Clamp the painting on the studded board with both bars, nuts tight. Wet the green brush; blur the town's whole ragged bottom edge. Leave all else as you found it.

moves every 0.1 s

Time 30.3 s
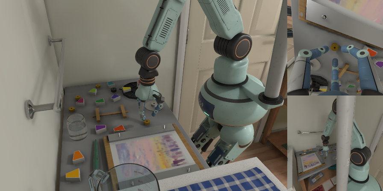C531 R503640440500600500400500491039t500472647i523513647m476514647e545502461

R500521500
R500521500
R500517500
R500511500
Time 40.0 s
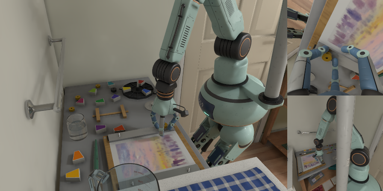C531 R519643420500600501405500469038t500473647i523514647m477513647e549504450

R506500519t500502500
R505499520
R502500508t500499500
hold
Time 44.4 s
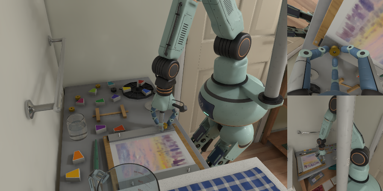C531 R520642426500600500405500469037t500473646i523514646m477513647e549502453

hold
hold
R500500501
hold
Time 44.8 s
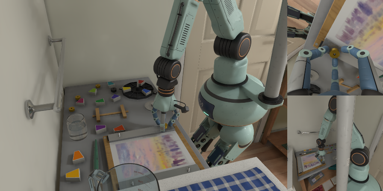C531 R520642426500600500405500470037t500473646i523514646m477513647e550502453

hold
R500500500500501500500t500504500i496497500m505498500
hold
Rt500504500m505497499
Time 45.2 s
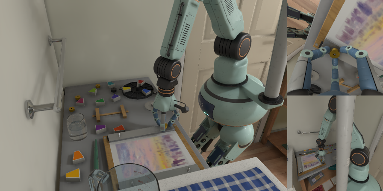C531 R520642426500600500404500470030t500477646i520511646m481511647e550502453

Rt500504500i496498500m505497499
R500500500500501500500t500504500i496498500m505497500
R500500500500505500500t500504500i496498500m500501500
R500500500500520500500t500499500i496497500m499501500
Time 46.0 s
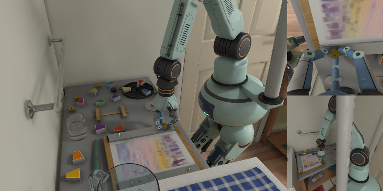C531 R520643426500600500407500538019t500481645i514509645m486510646e550502453

Rm535476468
Rt500528483i468481473m533477472
R500499499500500500500t500522488i474484480m527480479
Rt500521489i475485482m526481481
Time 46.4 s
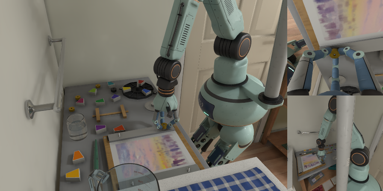C531 R520643426500600500409500541019t500481645i514509645m485510646e549502453

Rt500523488i473484480m528480479
R501499500500503500500t500527484i468481474m533477472
R501499500500520500500t500530481i466479470m535475468
R500499499500538500500
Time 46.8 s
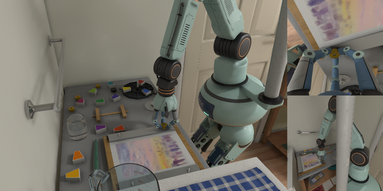C531 R520643426500600500415500553019t500482645i514509645m485510646e549502453

R500499499500547500500
R501499499499549500500
R501499499499549500500
R500499499500546500500
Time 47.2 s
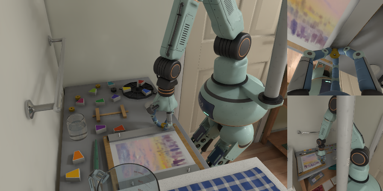C531 R520643426500600500478500598019t500482645i514509645m486511646e549502453

R500499498500529500500
R500499498500510500500
Ri465480469m533473468
hold
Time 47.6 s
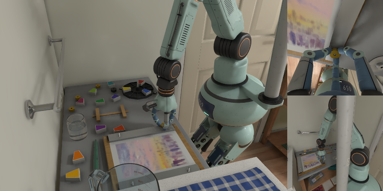C531 R520643426500600500495500600019t500482645i515508645m486511646e549502453

R500499498500503500500
R500499498500518500500i464481469m532472468
R500499498500533500500
R500499498500540501500
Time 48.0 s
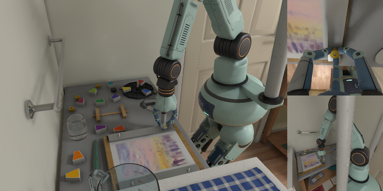C531 R521643426501600501527499596019t500482645i515508645m487511646e549502453

R500499498500539501500
R499499498499524500500
R499499498499509500500i462484469m529469468
R498499499
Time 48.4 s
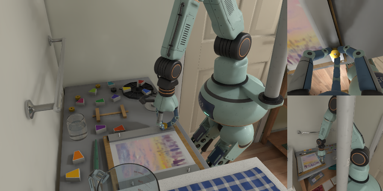C531 R521643426500600500553500585020t500482645i517506646m490513645e550502453

Ri461486469m527467468
Rt500523487i468489479m525474476
Rt500508497i488496495m509491495
R498499499500497500500t500499500i501500500m499500500
R498499499500481500500t500497500i502501500m497501500
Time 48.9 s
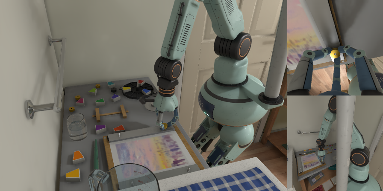C531 R521642426500600500551500586022t500481646i519507646m489515646e550502453

R498500499500465500500t500495500i503502500m496501500
R499500499500456500500t500492501i505504500m491501500
R500500500500454500500t500495501i504505500m491500500
R500500500500454500500m492499500
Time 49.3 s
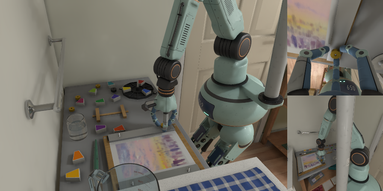C531 R520642426500600500494500600036t500474646i523511646m480515646e550502453

R500500500500454500500i501502500m497499500
R500500500500454500500i500501500m499499500
R500500500500454500500
R500500500499454500500
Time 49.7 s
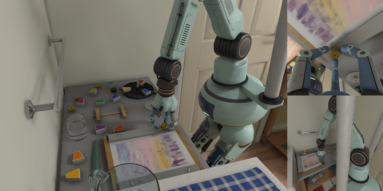C531 R520642426500600501431500573038t500473647i524513646m476514646e550502452

R500500500499457500500
R500500501500473500500
R500500500500490500500
R500500500
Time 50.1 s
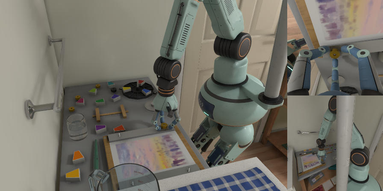C531 R520642426500600500408500539038t500473647i524513646m476514646e550502453

hold
Rt500505500i496498500m503498500
hold
R500500500500501500500t500505500i496498500m503498500
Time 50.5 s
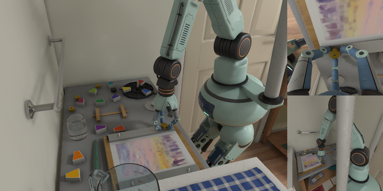C531 R520642426500600500408500539031t500478647i521512646m478513646e550502453

Rt500505500i496498500m503498500
R500500500500501500500t500505500i496498500m503498500
Rt500500499i496498500m503498500
R500500500500504500500t500499499i496498500m504498500
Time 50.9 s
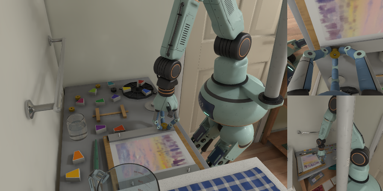C531 R520642426500600500408500540025t500479647i517510647m481511647e550502453

R500500500500520500500t500499500i496498500m499500500
R500500500500537500500t500508497i492496496m508495496
R500500500500546500500t500521490i478488485m522486486
R500500500500544500500t500530482i465482471m535479473
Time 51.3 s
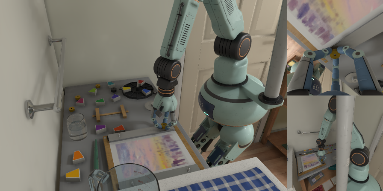C531 R520643426500600500436500577020t500482645i516505646m484512646e550502453

R500499500500528500500t500523487i469487477m528480479
R500499500500510500500t500523487i466491477m525477479
Rt500526484i462491473m526473476
Rt500528482i459490469m528471472
R499499500500502500500
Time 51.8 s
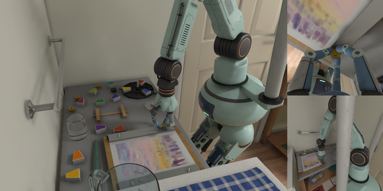C531 R521643426500600500457500590019t500484645i517501645m488515645e549502453

R499499500500513500500i459491469m528470472
R499499500500522500500i458492469m527469472
R499499500500516500500
Rt501528482i457495469m525467471
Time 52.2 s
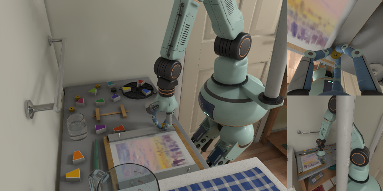C531 R521643426500600500476500597019t500484645i517500645m490516644e549502453

Rt501528482i457496469m525465471
hold
Rt501522487i464495476m523471477
R499499500500498500500t500508497i487499495m509491495
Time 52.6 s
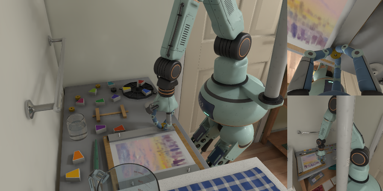C531 R521643426500600500476500597019t500484645i517500645m490516644e549502453

R499499500500495500500t500499500i501500500m499500500
R499499500501491501500t500497500i502502500m497501500
R499500500501486501500t500495500i503502500m496502500
R500500500500478500500t500493500i506508500m492500500
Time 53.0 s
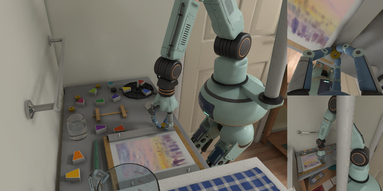C531 R520643426499600500463499593026t500480645i520502645m486518645e550502452

R500500500500470500500t500494501i504510501m491498501
R500500500500465500500m493496501
R500500500500465500500i500505501
R500500500500465500500m499498501
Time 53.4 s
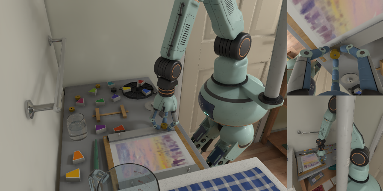C531 R520643426500600500428500569036t500474646i523511646m478515646e550502452

R500500501500465500500i500502501
R500500500500465500500
R500500500500468500500
R500500500500480500500
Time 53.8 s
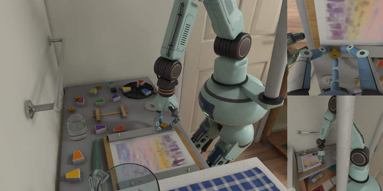C531 R520643426500600500403500523037t500474646i523513647m477514647e550502453

hold
Rm499500500
hold
Rt500504500i495497500m504497500
hold
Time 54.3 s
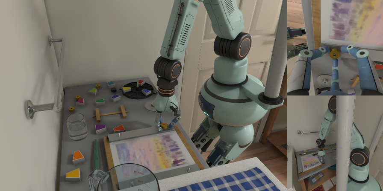C531 R520643426500600500401500512037t500474646i523513647m477514647e550502453

Rt500504501i495497500m505497500
R501500500501501500500t500504501i495497500m505497500
Rt500505500i495497500m505497500
R500500500t500506500i494497500m501500500
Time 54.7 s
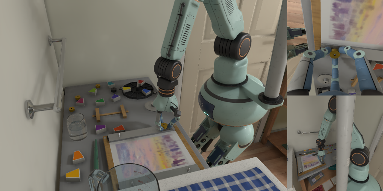C531 R520643426500600501401500513025t500479647i517510647m482511647e550502452

Rt500507496i491495495m509494495
R500501500500501500500t500519490i477487485m524486485
R499501500500502500500t500526484i469482475m532481476
R497500501500504500500t500523487i471485479m529482479
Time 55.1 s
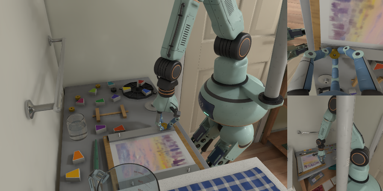C531 R520643426500600501401500515020t500482646i515507646m484510646e549502452

R496499502500509500500
R496499502500521500500t500527484i468486476m531481476
R496499502499530500500t500530481i464485472m533479472
R496499502499522500500t500533478i460486468m534477469
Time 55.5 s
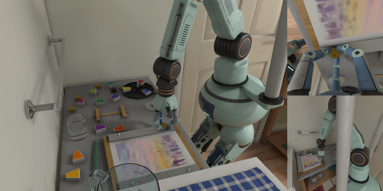C531 R520643426501600500410500544020t500481647i519501646m489512645e549502453

R496499501500510501500i458489467m531475470
Ri456491467m528473471
Rt500532479i456492468m527472471
R495499500500503501500
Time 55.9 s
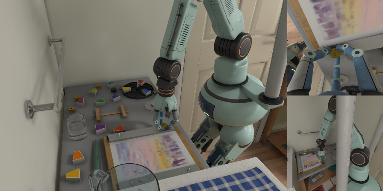C531 R520643427500600501412500548020t500481646i519500646m490512645e549502453

R496499501500517501500i455493468m527471471
R496499501499529501500
R496499501499523501500t501533478i454495467m526469470
hold
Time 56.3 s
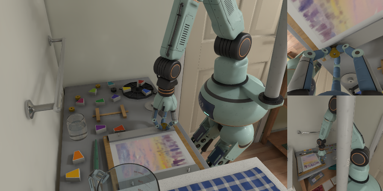C531 R520643427500600500429500570020t500480647i519501646m492512645e549502453

Rt501534478i454495467m523468471
hold
R496499500500505500500t501534478m523467471
R496499500500519500500t501534478i455494467m522466471
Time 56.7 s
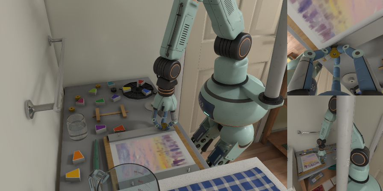C531 R520643427501600500430501571019t500480647i518504646m491512645e549502453

R497499501500531501500t502534478
R497499501500524501500t502534478m522466471
Rt502534478m521465472
Rt502534477m521465471
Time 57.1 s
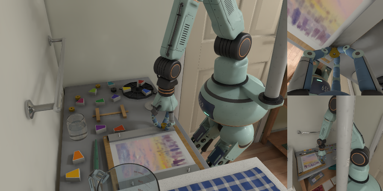C531 R521643427500600500452501588019t500480647i517505646m491511645e549502453

Rt502534477m520464471
R497499500501506500500t502535477
R498499501501519500500t502535478i456493467m520463471
R498499501500531501500t502535478
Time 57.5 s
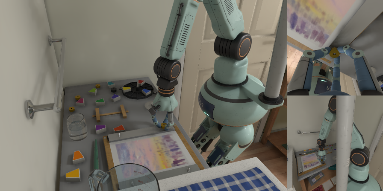C531 R521643427501600500461500592019t500479646i517505646m491511645e549502453

R498499501500525501500t502535477m519462471
Rt502535477i454495466
Rt502536476i456495468m518460470
Rt502534478i461496471m522460468
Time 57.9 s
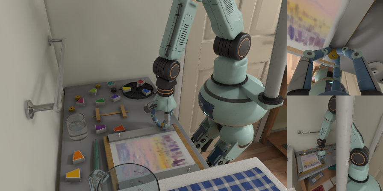C531 R519643427500600500480500598017t500480646i512505644m489513646e549502453

R503499502500505500500t502534478
R503499502500518500500t502535477
R504498502501530499500t502535477
R505499502501523499500t502535477
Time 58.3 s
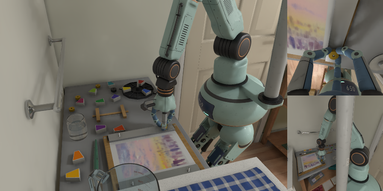C531 R519643427500600500507500600017t500481646i513503644m493516645e549502453

R505499503500510500500t503534478m520457468
R504498503t503533478i460499471
Rt503533479
R504498503501504500500t503533478i459500470
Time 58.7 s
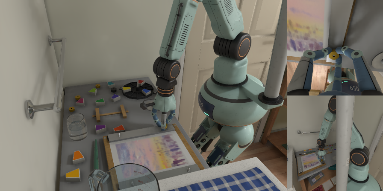C531 R520643427500600500511500599017t500481646i513503644m494516644e549502453

R505498503501518500500t503533478
R506498502500530499500t503533478i458500470
R506498503500523499500t503534477i457502470m516456469
R508498503501510499500t500529481i467487471m521471474
